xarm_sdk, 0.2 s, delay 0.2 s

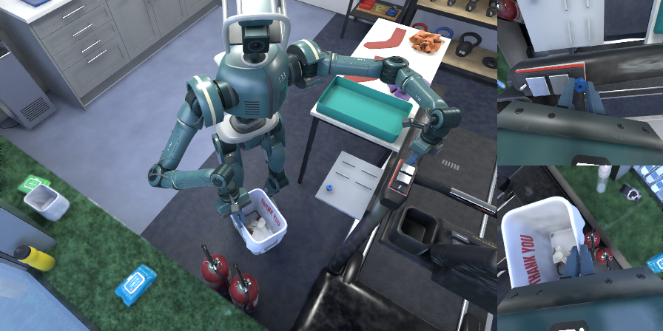R 437 -271 1024, 47 4 -88, 8 -100 0, 5. L 549 355 1137, 0 0 -100, -17 99 0, 22. Base. Camera 807 -414 1990, -50 24 -83, 46 89 -2
right.set_servo_cartesian([436.7, -270.7, 1024.3, 179.9, -28.4, 4.7])
right.set_gripper_position(36)
left.set_servo_cartesian([549.0, 354.9, 1137.2, -179.8, 0.1, -170.3])
left.set_gripper_position(167)
base.move(0.0, 0.0, 0.0)

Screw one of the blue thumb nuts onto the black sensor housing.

right.set_servo_cartesian([436.6, -270.3, 1024.8, 180.2, -28.4, 4.6])
right.set_gripper_position(34)
left.set_servo_cartesian([549.1, 354.8, 1137.2, -180.3, -0.4, -182.6])
left.set_gripper_position(250)
base.move(0.1, -0.2, 0.0)
